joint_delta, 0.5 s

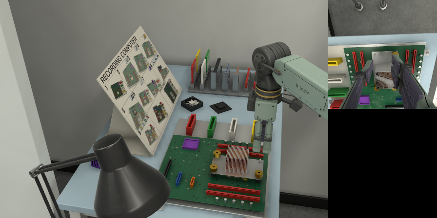R joints -93 97 73 139 73 96 135, 508 121 133, 1 1 -100, 4 100 1, 38. Torso joints 621. Base. Camera 509 1024 809, 24 -81 -54, -97 -25 -5

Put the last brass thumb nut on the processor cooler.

R678584506551448412090502 B500500500
